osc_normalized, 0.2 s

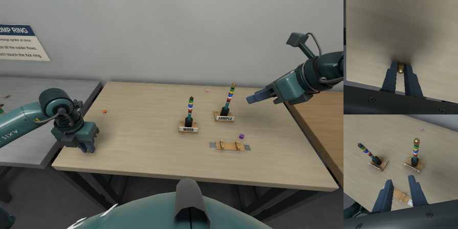R 468 -199 202, 46 40 -79, 66 -75 0, 30. L 368 321 14, 0 2 -100, 3 -100 -2, 15. Base. Head 5 45. Camera 110 7 473, 70 6 -71, 9 -100 0

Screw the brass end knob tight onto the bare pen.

[0.000, 0.000, 0.000, 0.000, 0.000, 0.000, 0.46, 0.000, 0.000, 0.031, 0.000, 0.000, 0.000, 1.00, 0.000, 0.000, 0.000, 0.000, 0.000]
